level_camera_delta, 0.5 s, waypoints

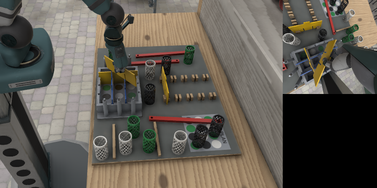R -92 659 807, -32 79 52, 40 61 -68, 0, tips 36 52 116, 19 52 108, 6 43 72. Base. Camera 843, 1 71 70, 100 -2 0

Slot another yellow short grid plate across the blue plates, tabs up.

R499500495500466499500t498502500i500499499m500500501 B500500500
